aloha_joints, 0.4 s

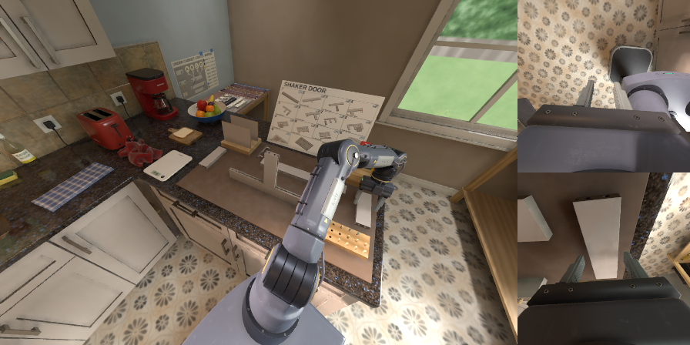R joints 73 46 -49 56 28 87 -39, -8 -701 961, -10 32 -94, -95 -31 -1, 73. L joints -9 -31 -15 127 -28 82 0, 200 328 1126, 0 0 -100, 0 -100 0, 36. Torso joints 576. Base. Head -46 45. Camera 27 -60 1593, 49 -51 -70, -72 -69 0
[-0.161, -0.534, -0.266, 2.214, -0.487, 1.435, -0.007, 0.33, 1.273, 0.795, -0.860, 0.979, 0.487, 1.520, -0.676, 0.66, 0.576, 0.000, 0.000, 0.000, -0.803, 0.781]

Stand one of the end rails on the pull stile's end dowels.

[-0.161, -0.534, -0.266, 2.214, -0.487, 1.435, -0.007, 0.33, 1.280, 0.822, -0.848, 0.988, 0.496, 1.485, -0.676, 0.66, 0.576, 0.000, 0.000, 0.000, -0.802, 0.781]
